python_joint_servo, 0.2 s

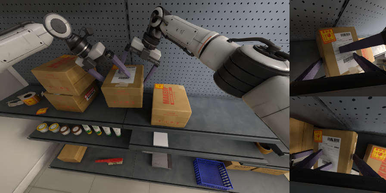R joints 101 -7 -80 31 -72 85 38, 596 104 1116, 3 46 -89, 4 -89 -46, 128. L joints 96 51 -78 90 104 -76 -142, 564 179 1115, 29 -46 -84, -11 -89 44, 128. Torso joints 391. Base. Head 5 41. Camera 155 7 1368, 75 6 -66, 8 -100 0
right.servo_j([1.760, -0.129, -1.394, 0.535, -1.255, 1.482, 0.669])
right.gripper.move(0.128)
left.servo_j([1.683, 0.885, -1.356, 1.577, 1.811, -1.324, -2.470])
left.gripper.move(0.128)
torso.move(0.391)
base.move(0.000, 0.000, 0.000)
head.move(0.080, 0.719)

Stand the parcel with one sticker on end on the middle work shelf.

right.servo_j([1.809, -0.044, -1.362, 0.647, -1.222, 1.510, 0.739])
left.servo_j([1.765, 0.820, -1.357, 1.550, 1.865, -1.364, -2.437])
torso.move(0.392)
head.move(0.079, 0.718)
